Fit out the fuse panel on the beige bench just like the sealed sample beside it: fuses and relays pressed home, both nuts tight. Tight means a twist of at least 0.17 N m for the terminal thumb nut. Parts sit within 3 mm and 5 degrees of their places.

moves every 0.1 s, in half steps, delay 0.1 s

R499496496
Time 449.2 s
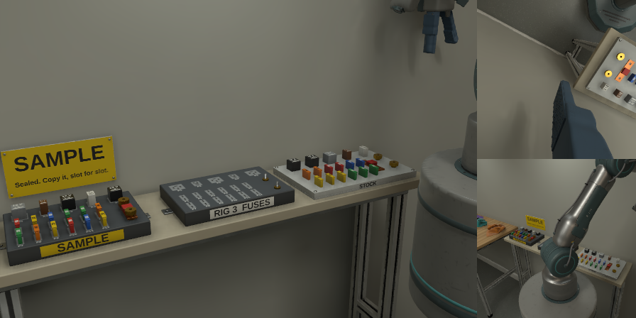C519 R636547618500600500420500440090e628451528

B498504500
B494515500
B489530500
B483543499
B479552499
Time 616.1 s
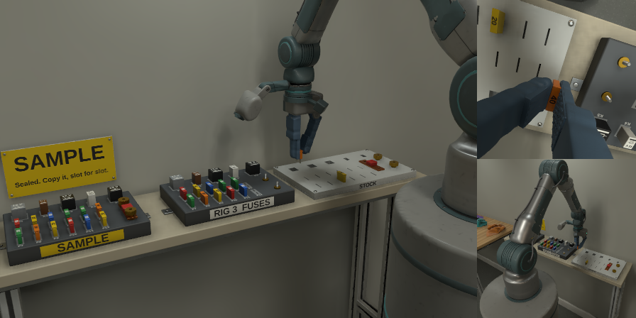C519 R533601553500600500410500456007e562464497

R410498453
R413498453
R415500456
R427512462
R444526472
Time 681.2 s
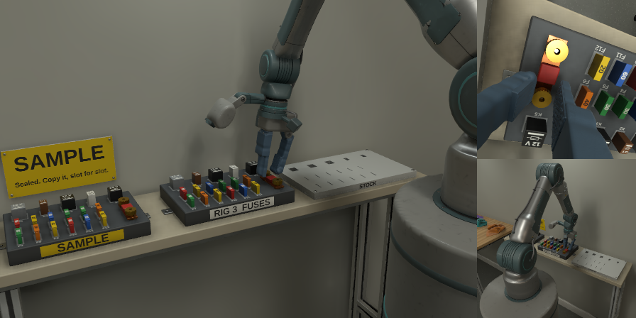C519 R515608543486599492416484448030e557468498

R496500505502468496500
R493498508503468498500
R493500508502470499500
R496498505500470497500
R498500501502470496500
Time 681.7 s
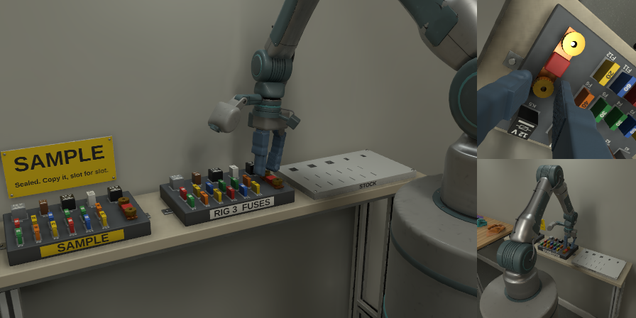C519 R514608544490599491432487428030e555471499

R500504500502480499500
R501510502
R504510502
R504506502
hold
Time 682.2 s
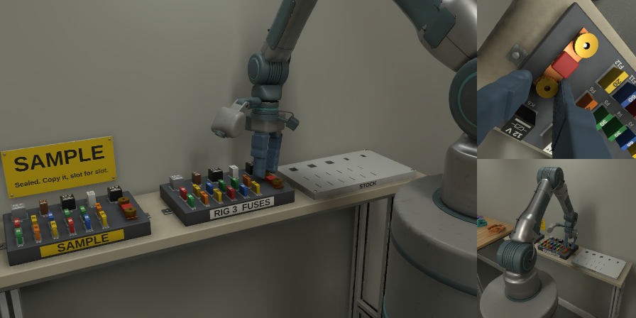C519 R514610545492599490438487422030e554473500

hold
R502498499502500499470
hold
R502498499500500500500
hold
hold
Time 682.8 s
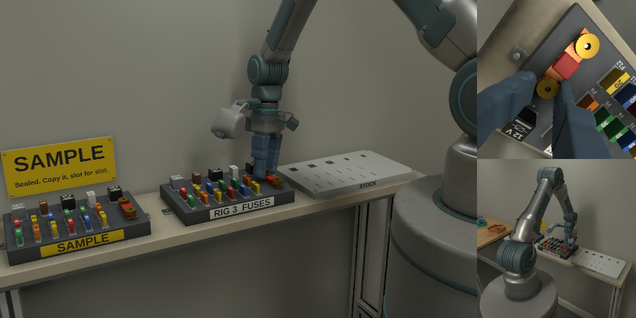C519 R514610545492599490438488422022e554473500

hold
R502498499500504500500
R500498500500516500500
R501498502500532500500
R500498503500542500500
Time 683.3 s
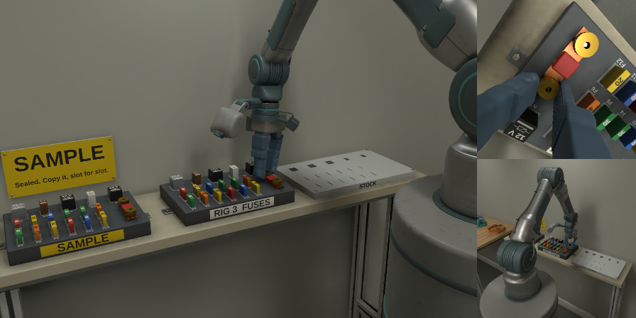C519 R514610545491599491431488429022e554473500

R500498503500544500500
R501498504500544500500
R501498504501542502500
R502498503501542502500
R501498502500540500500
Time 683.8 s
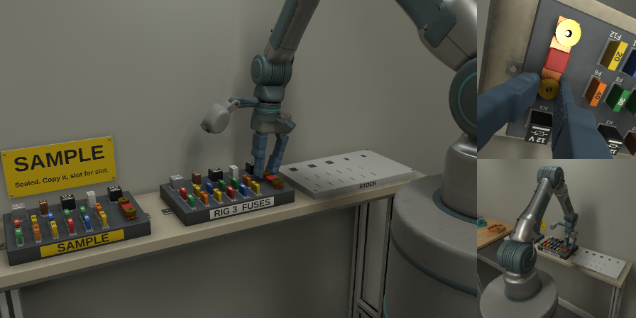C519 R514610547489599495409488459020e555472500

R502498503500542500500
R502498503500540500500
R501498502501528502500
hold
hold
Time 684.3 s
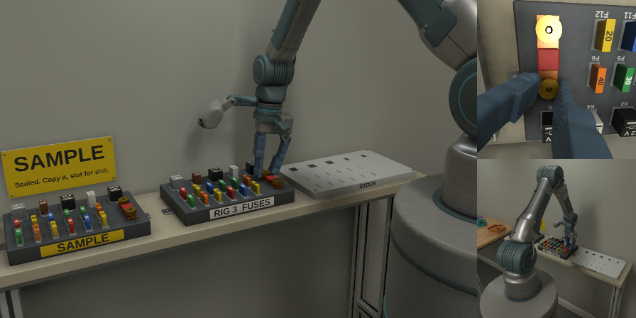C519 R514610548488599498402488482020e555471499

R500498497500504500510
hold
hold
R502498499
hold
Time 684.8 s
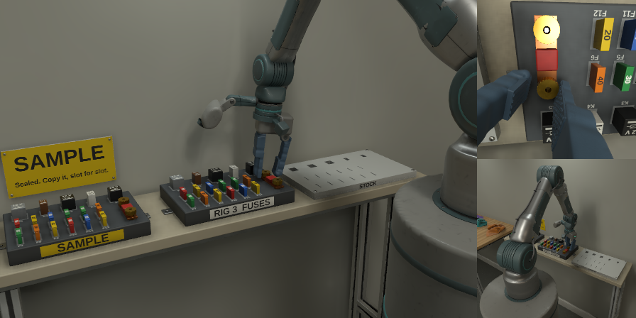C519 R514610547488599498402488484030e555471499

hold
R500452497500498500500
R499406496500496500500
R505376484500490497500
R515384466501486494500
R521398454501484492500
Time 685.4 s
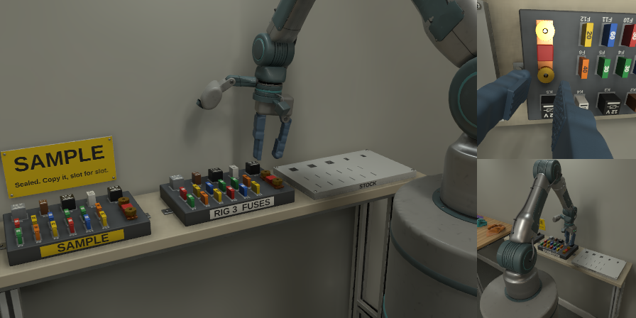C519 R515593546489599498403489480030e561459489

R527418445501486492500
R527450440501484492500
R529480438500484493500
R527498445500484493500
R521500454501484494500
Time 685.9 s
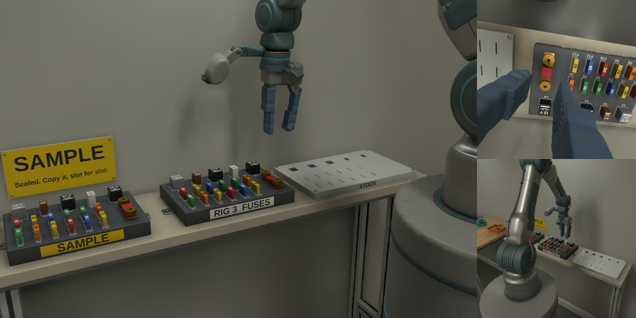C519 R522579531496600499406496465030e567449476

R515498466502484493500
R513496478502486493500
hold
R504498495499496498500
hold
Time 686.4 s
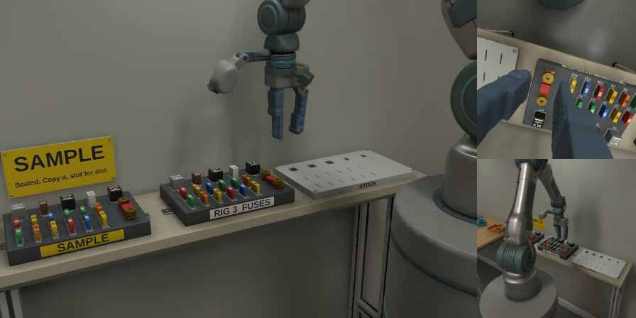C519 R524579526500600501410500457030e568447473

hold
hold
hold
hold
hold
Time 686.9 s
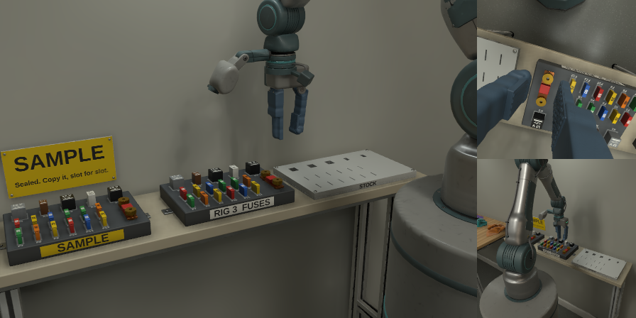C519 R524579526500600500410500456030e568447473

hold
hold
hold
hold
hold
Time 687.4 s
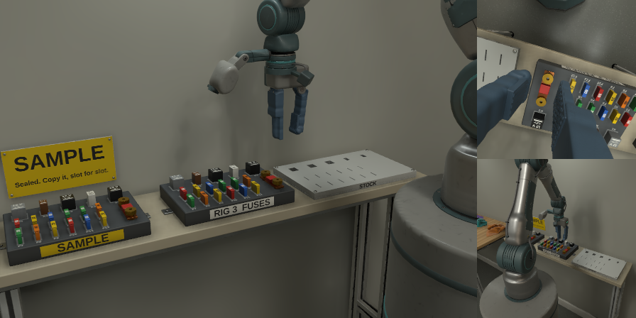C519 R524579526500600500410500456030e568447473

done
